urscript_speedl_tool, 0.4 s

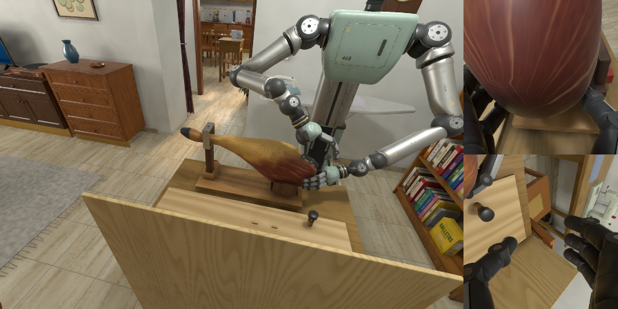R 356 453 616, 58 67 -46, 71 -69 -11, 56, tips 0 -38 145, 23 36 147, 0 36 146, -23 36 146. L 344 633 699, -95 31 -1, 10 33 94, 84, tips 0 52 144, 23 -61 147, 0 -50 147, -23 -29 146. Base. Camera 746, 2 59 81, 100 -4 0

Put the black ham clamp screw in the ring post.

speedl(in_tool([-0.033, -0.115, 0.217, 1.01, 0.58, -0.46]), a=5) # right
rq_move(141) # right
set_thumb([0.000, 0.000, 0.000]) # right
set_index([0.000, 0.000, 0.000]) # right
set_middle([0.000, 0.000, 0.000]) # right
set_ring([0.000, 0.000, 0.000]) # right
speedl(in_tool([-0.001, -0.001, -0.001, 0.00, 0.00, 0.00]), a=5) # left
rq_move(115) # left
set_thumb([0.000, 0.000, 0.000]) # left
set_index([0.000, 0.000, 0.000]) # left
set_middle([0.000, 0.000, 0.000]) # left
set_ring([0.000, 0.000, 0.000]) # left
set_base([0.000, 0.000, 0.000])
